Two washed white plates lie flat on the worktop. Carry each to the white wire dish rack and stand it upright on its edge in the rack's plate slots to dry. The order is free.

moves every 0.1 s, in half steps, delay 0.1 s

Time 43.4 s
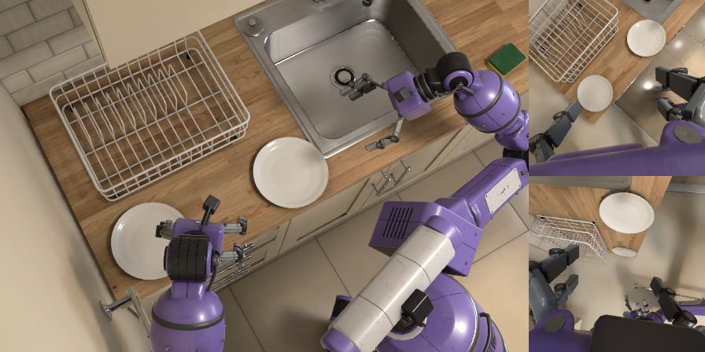C571 R573833404423559477530502405128e682848391 L487807331505590543599501488128e490800235

hold
L505500508
L514500520
L527500541
L541500561
L541500561
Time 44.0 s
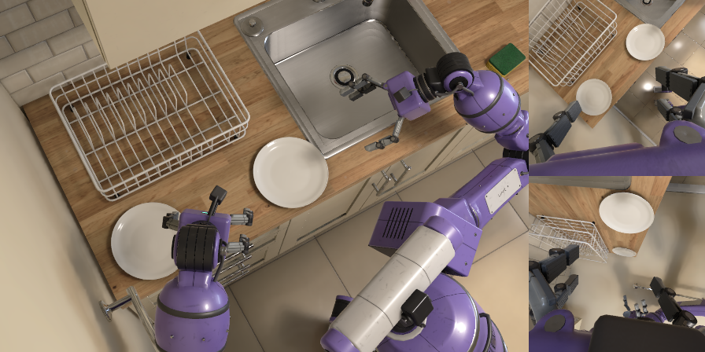C571 R573832403423559477530502405128e682847391 L493807339505590543599501487128e490798242

L529500545
L516500524
hold
hold
hold
R500496500 L500496500
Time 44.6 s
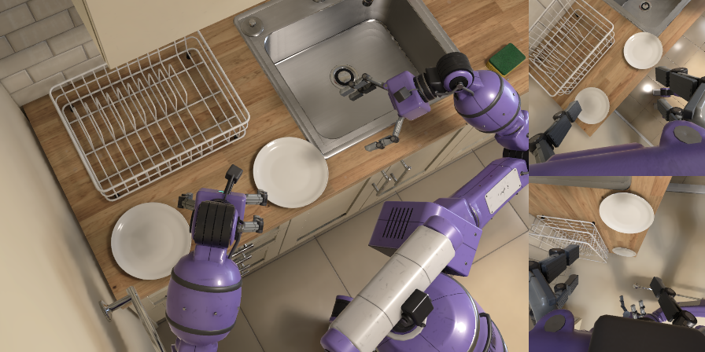C571 R573832404423559477530502405128e682848391 L497807345505590543599501488128e491797248

R500488500e495498504 L503486499e502490501
R500476500e493492508 L503474499e503480502
R500466500e492482509 L502464501e505468503
R503456499500500500500e494472510 L500456500e506462501
R500446500e493464512 L501444498501500503500e510452503
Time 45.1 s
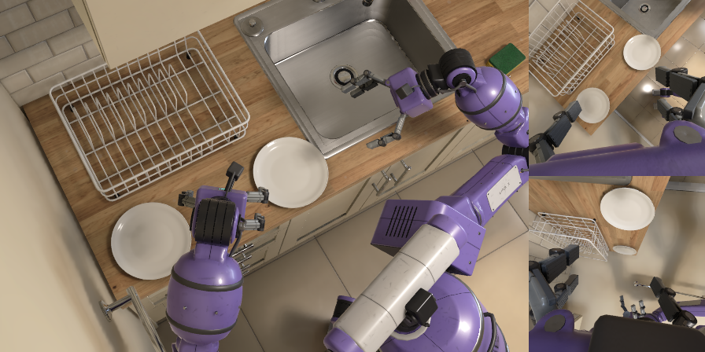C571 R573826404423559477530502405128e680843393 L498800345505590543599501487128e492790249

R500442500502500501500e492460514 L501440498e511450504
R501450498e494464510 L502448501e511450502
R503454499e495464509 L502452501e512452500
R500454500499500502500e497464510 L501454498e511452497
R500458500e498466508 L501458498e511454497
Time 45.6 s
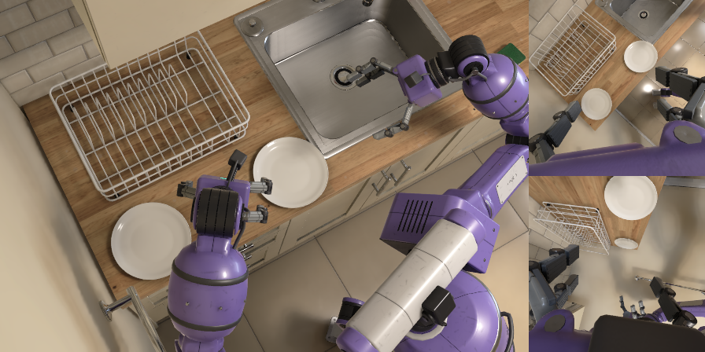C571 R574812403422559477530503405128e678833396 L498785345504590543599502487128e495777249

R501462498e499468506 L500462500e512458495
R501462498e498470508 L502462501501500503500e511460497
R502460501e498468508 L503460499e514456496
R502454501e497462510 L503452499e519448495
R503456499e498460511 L500454500e522448494
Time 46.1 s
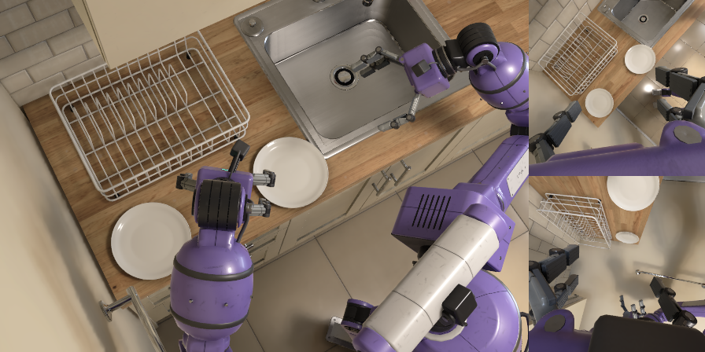C571 R574800403422558477530503405128e678824399 L499774345503590544599503487128e499764248

R500460500e499464509 L500458500e522450494
R500464500e499468509 L500466500e521458496
R500466500e499472509 L500466500e523460497
R500466500e498470511 L500466500e527460497
R499468502e498468511 L497470501e532458498
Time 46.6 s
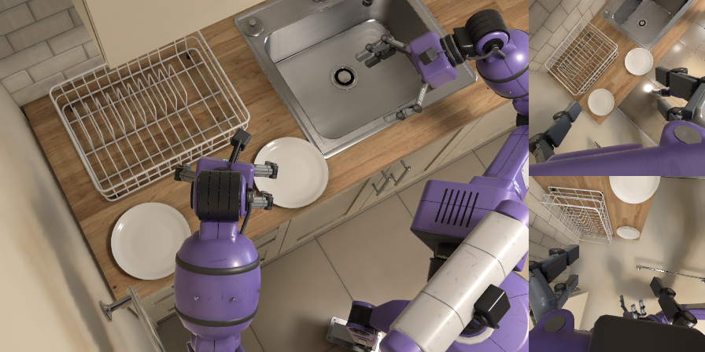C571 R574790403422558477530503405128e677815401 L499763345503590544599503487128e505752247

R497476501501500498500e498472511 L495482501499500497500e534464497
R495490501e494484510 L492498502e522482502
R494500503499500497500e490494508 L491506504499500497500
Re494504503 L492512502
L500496500
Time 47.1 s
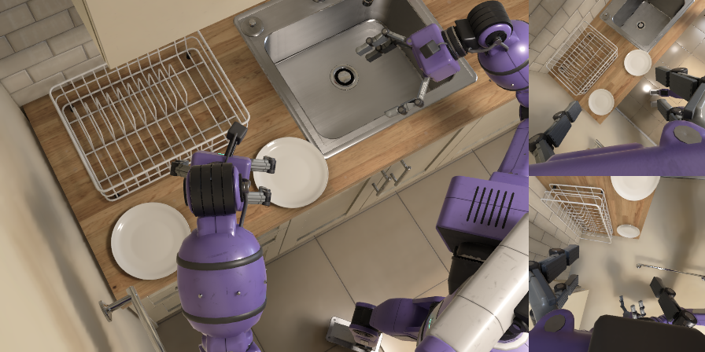C571 R573786404423559476531502405128e676811404 L497761346505590543599500487128e511747248

hold
hold
R491498492496500500482
R475502488491500499500
R452502479485500498500
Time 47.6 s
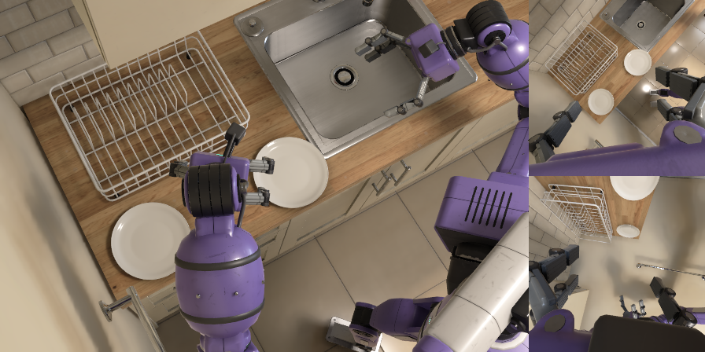C571 R572786403423559475531500405128e675810405 L497761345505590543599501487128e510748248

R434502470476500497500
R418504461469502498500
R407508457466504499500
R403514457466508499500
R404518458465512500500
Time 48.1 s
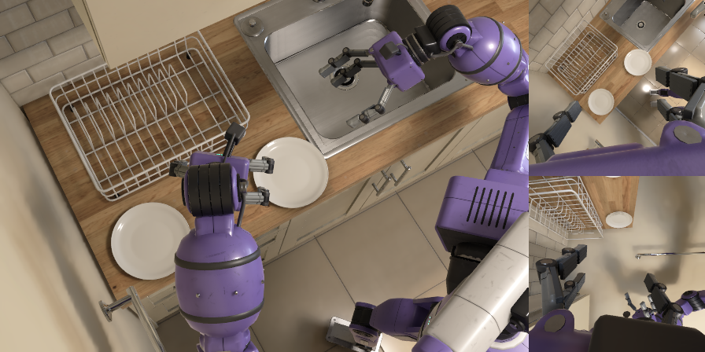C571 R551788393425553462529475408110e665803412 L497761345505590543599501487128e510747248

R409524458465514500500
R413528458466514503500
R419532460466516506500
R427536462466518506500e478480510
R436540462466518506500e479484508
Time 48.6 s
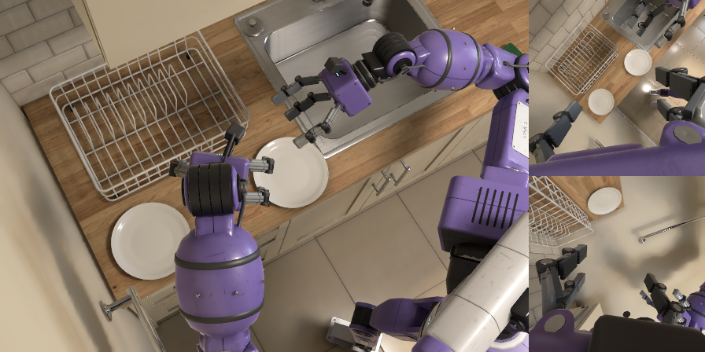C571 R527796382419540457518447417110e656797416 L497761345505590543599501487128e510747248

R445542463466516506500e479490508
R456544465466516506500e480492507
R464554470466516503500e477486507
R472552472466516503500e474466508
R480560472465514500500e462432513 Le499500502
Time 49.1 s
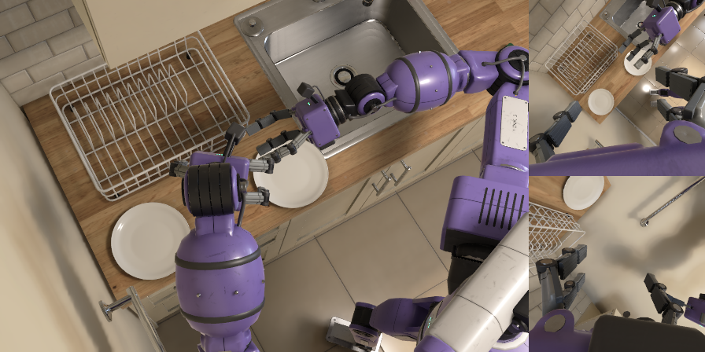C571 R514809373412523459509424436110e649793419 L497760345505590543599501487128e510748248

R485556477467514501500e451424513 Le502494501
R490560489469518501500e455464509
R488564493470520499500
R485568486470520496500
R483568478471522494500
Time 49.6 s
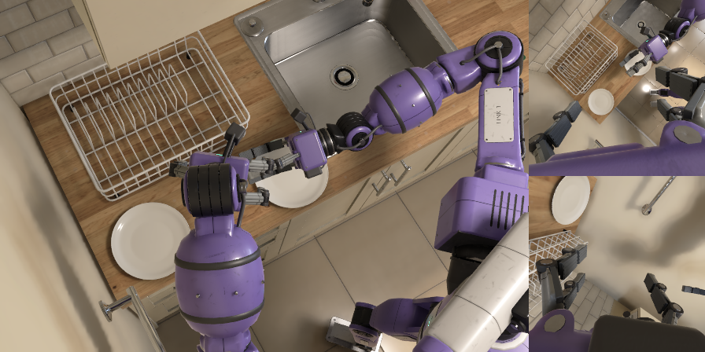C571 R509826368406511468502408461110e638792421 L497760345505590543599501487128e510747248

R478566471474524494500
R473564459475526495500
R469562450476528493500
R468558444480528491500
R470556441482528487500
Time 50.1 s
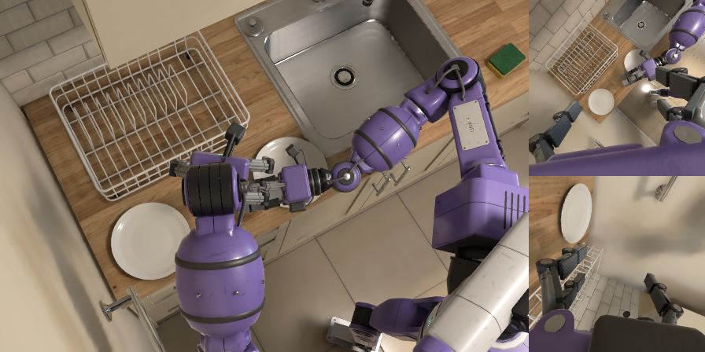C571 R502843357401511489491401486110e623819416 L497760345505590543599501487128e510747248

R471556439483530485500e419600445 L500500500
R471554439487532483500
R470552441490532482500
R472550444491530481500
R471550451491530481500
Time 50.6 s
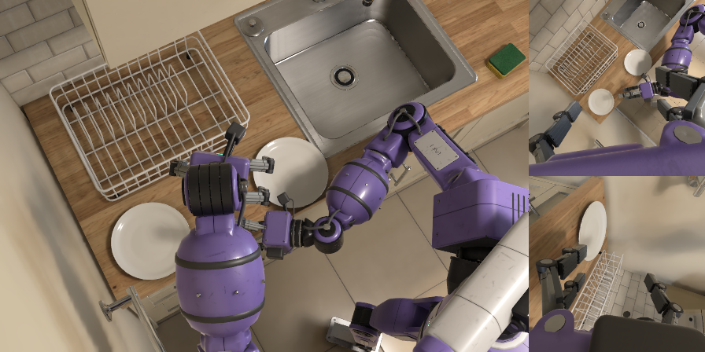C571 R494859341404525515475403504110e602845397 L497761345505590543599501487128e510747248

R468550456491532481500
R463550460492534482500
R459550464493534484500
R458550468494534487500
R458548473495532488500e439514406
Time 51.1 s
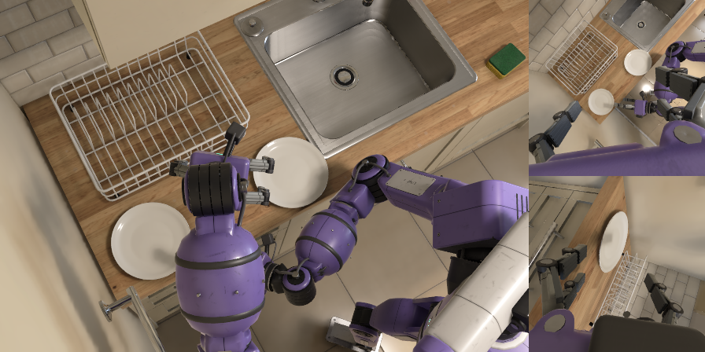C571 R484872329419542540463409520110e584858368 L497760345505590543599501487128e510747248

R462544478496528491500
R467538481497526494500
R478528487497518494500
R486516492498510496500
hold
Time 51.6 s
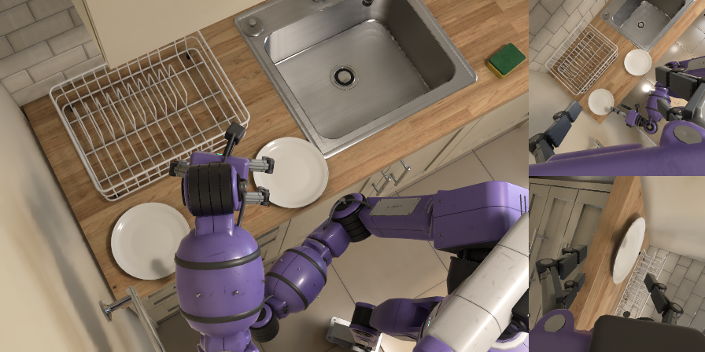C571 R476882324433549556462413531110e573859351 L497761345505590543599501487128e510747248

R500502500500502500500
hold
R498502499
hold
hold
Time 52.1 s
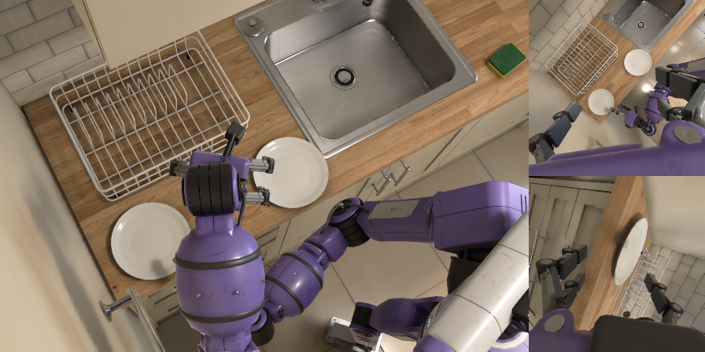C571 R475883324434549557463413532110e573859350 L497760345505590543599501487128e510747248

R496506502496500495500
R492516505490500489500
R489530507484500484500
R486540508482500480500
R487540506487500483500
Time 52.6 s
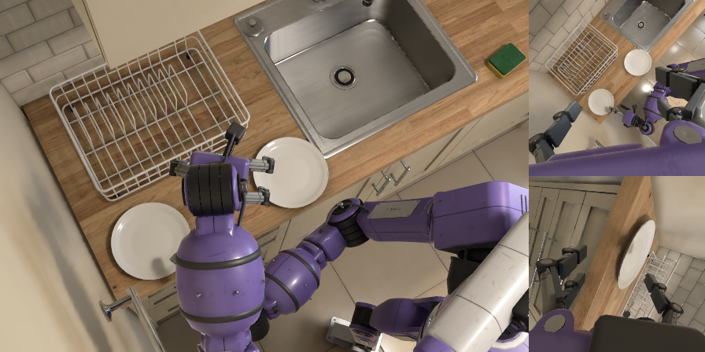C571 R473888325439560553455420539110e572858350 L497760345505590543599501487128e510747248

R492538505490498489500
R497532501494498494500
R504524498498500496500
R509514484
R516506477
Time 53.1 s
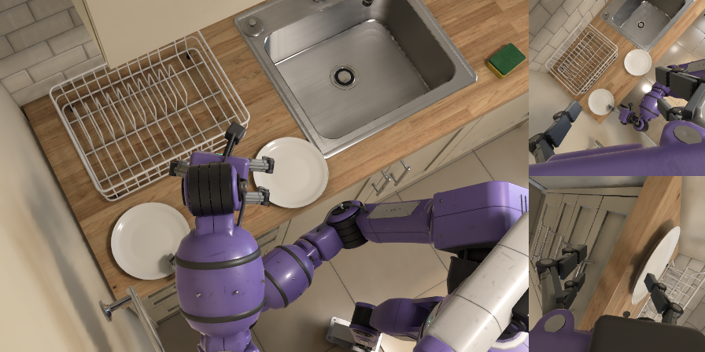C571 R472897325444568548449426544110e572859348 L497760345505590543599501487128e510747248

R521502468
R524500463
R525500457
R525502457
R523500460
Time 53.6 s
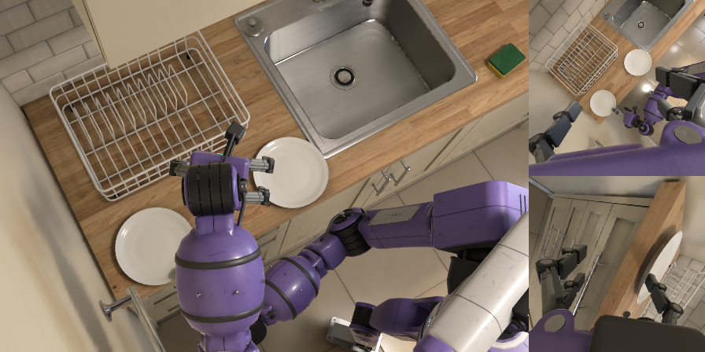C571 R478897315444567548449426544110e574861343 L497760346505590543599501487128e510747248

R522498467
R512494479502500504500
R504488493507500509500
R493478512514500515500
R485472526520500521500e492492521
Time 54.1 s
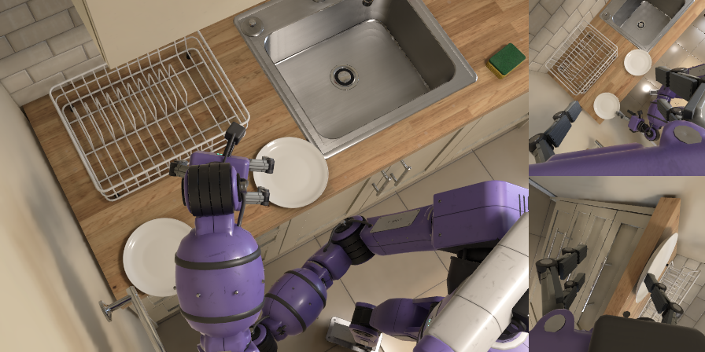C571 R482895310441563551452422541110e575862341 L497760345505590543599501487128e510747248

R480472534523500525500
R479474532522500527500
R484478523516500521500
R491484516511500513500
R496492507508500507500
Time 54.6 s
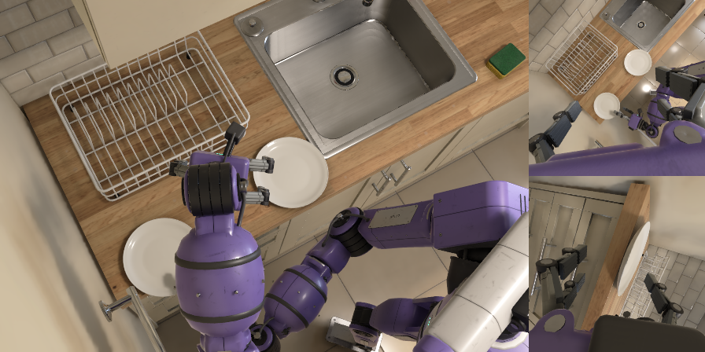C571 R477888317430540560470408526110e574860345 L497760345505590543599501487128e510747248

R499498502
R500500500
hold
hold
R501500498496500495465
R500500496490500489500
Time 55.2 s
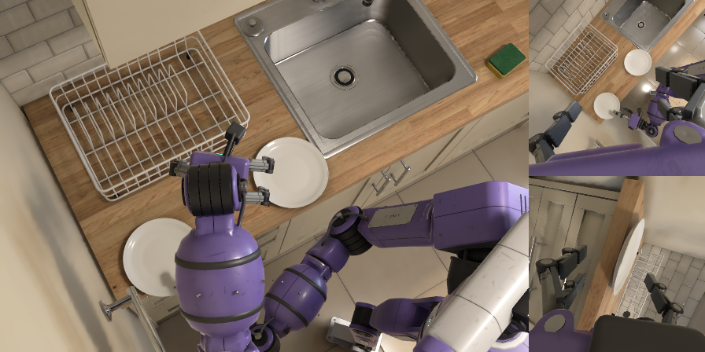C571 R477888318430538560471408525110e574860345 L497760345505590543599501487128e510747248

R501502494484500484500
R501506494482500480500
R501512494485500482500
R500520496489500487500
R499526497495500492500
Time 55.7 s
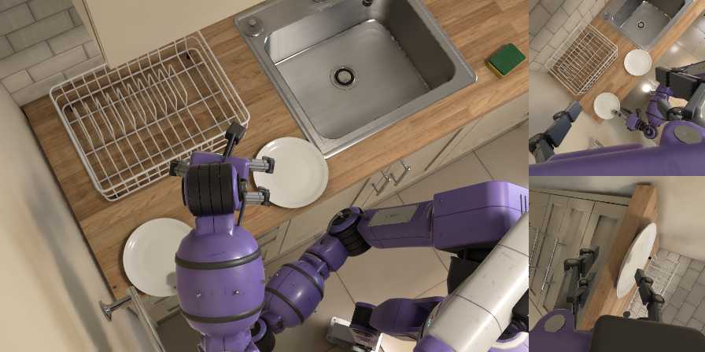C571 R477890316438556554457417537075e573860344 L497760345505590543599501487128e510747248

R501526498498500496500
R507518492
R515508483
R519500476
R518496473
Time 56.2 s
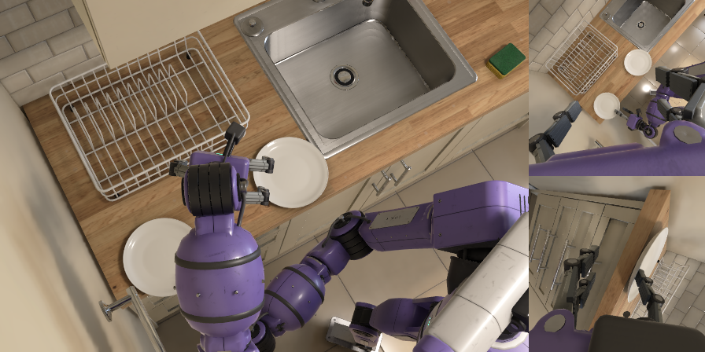C571 R480894313438558553456418538075e575862342 L497760345505590543599501487128e510747248

R509492484504500505500
R496484502508500510500
R483478520515500518500
R477476528519500523500
R479480525517500519500
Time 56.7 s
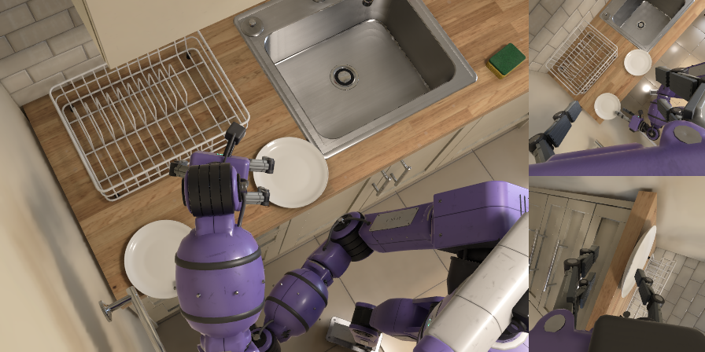C571 R478890315432544559466410529075e574861343 L497760345505590543599501487128e510747248

R485486517511500513500
R493492508e492494509
R498498503502500501500
hold
hold
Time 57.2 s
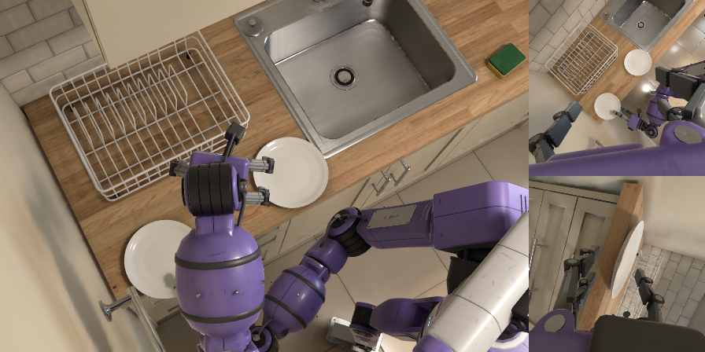C571 R476888317430537561472407524075e573860345 L497760345505590543599501487128e510747248

hold
R500500500500500500460
R500500500500500500460
R500500500500500500460
R500500500500500500460
R500500500500500500460
R500500500500500500460
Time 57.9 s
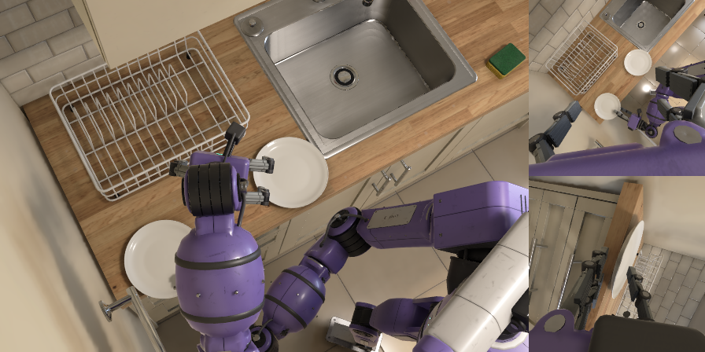C571 R476888317430537561472407524035e573860345 L497760345505590543599501487128e510747248

R500500500500500500465
hold
hold
hold
R500496500
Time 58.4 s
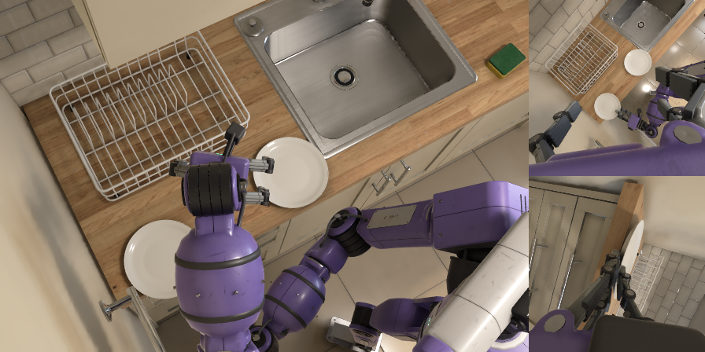C571 R476888317430538561472407525004e573860345 L497760345505590543599501487128e510747248

R497490501
R494476506501500503500
R493456512499502506500
R493436517494506510500
R492420525489510515500
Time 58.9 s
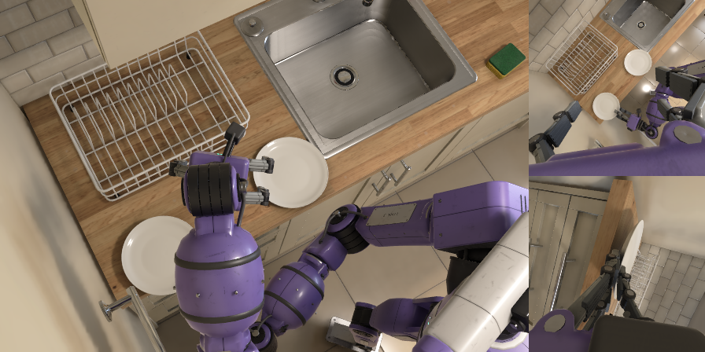C571 R475879319430538561475408528004e571859347 L497760345505590543599501487128e510747248

R491410534485514517500
R491406539482516519500
R488406544478516522500e484482519
R487408550477516524500e484480523
R484412555477516524500
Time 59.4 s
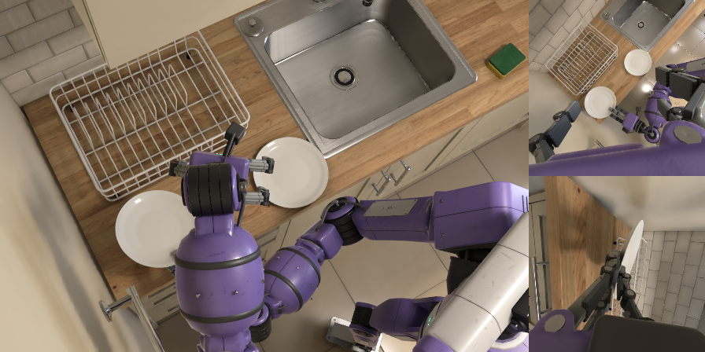C571 R472854331432539563495413549004e568855351 L497760345505590543599501487128e510747248

R483424557476516521500
R481430561476516521500
R479436564476514521500
R477444567474514520500
R476452569474514520500
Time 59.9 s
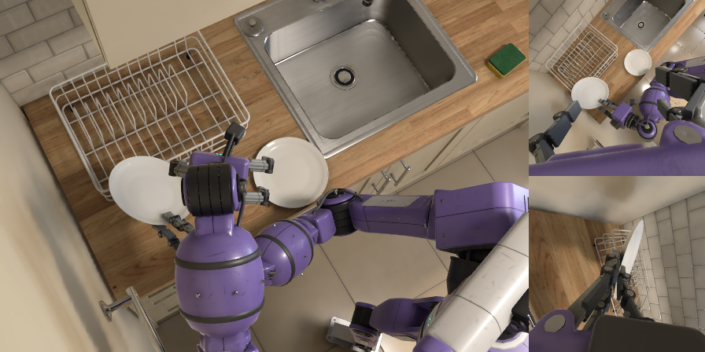C571 R466836348434544561518430569004e564851355 L497760345505590543599501487128e510747248

R476456569474514520500
R475460571473514519500
R475462571474514517500
R476464569474514517500
R475464566474514517500e484478516
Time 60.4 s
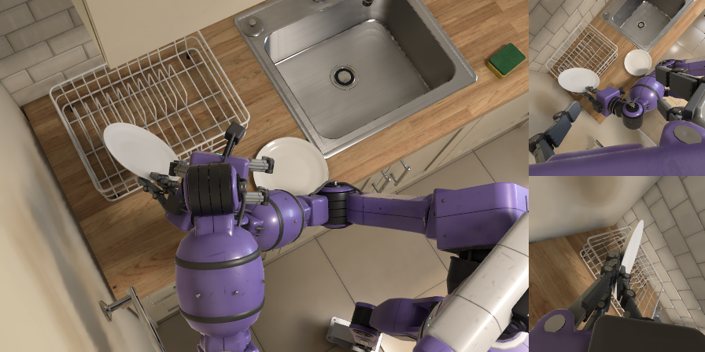C571 R459826367435550557537456582004e561846357 L497760345505590543599501487128e510747248

R475464566474512517500
R474468568474514517500
R475470571472514516500
R476472569472514516500
R476478569474514517500
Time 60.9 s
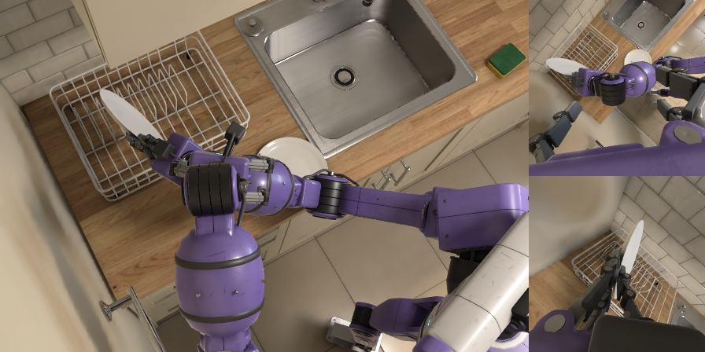C571 R451818386434556550552486584004e555839361 L497760345505590543599501487128e510747248

R474484568474514517500
R474492568472514516500
R474498568472514516500
R475506566472516516500
R477510563474514513500
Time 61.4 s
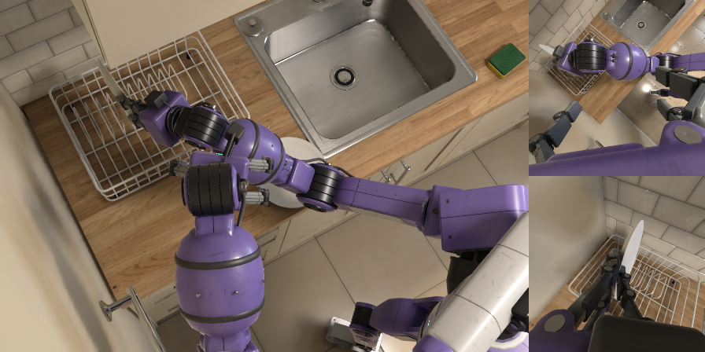C571 R444817405432560542563517576004e551831363 L497760346505590543599501487128e510747248

R480510553479512513500
R487508541485510510500
R493506524491506507500
R496500511495502504500
R498500503
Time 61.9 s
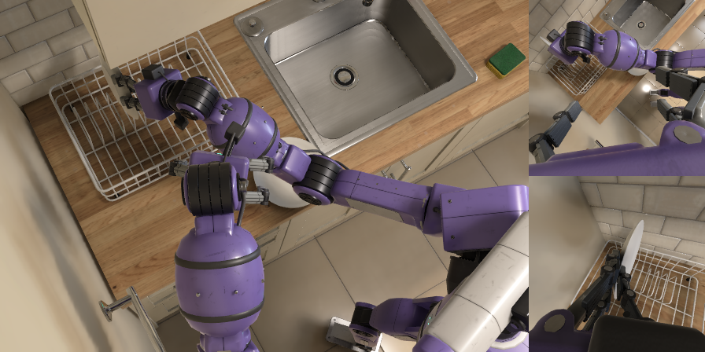C571 R440819415431561538566533568004e549827365 L497760346505590543599501487128e510747248

hold
hold
hold
R497504501502502501500
R494510503
R488518505499504502500
